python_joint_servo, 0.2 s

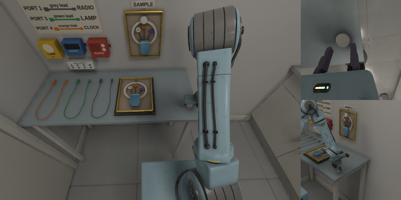R joints -10 35 -31 134 -73 -24 -104, 476 -91 45, 33 -1 -95, -2 -100 0, 47. Torso joints 489. Camera 16 181 670, 62 -3 -78, -5 -100 0
arm.servo_j([-0.181, 0.606, -0.534, 2.332, -1.271, -0.423, -1.809])
arm.gripper.move(0.047)
torso.move(0.489)

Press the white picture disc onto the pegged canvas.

arm.servo_j([-0.183, 0.606, -0.534, 2.332, -1.272, -0.421, -1.808])
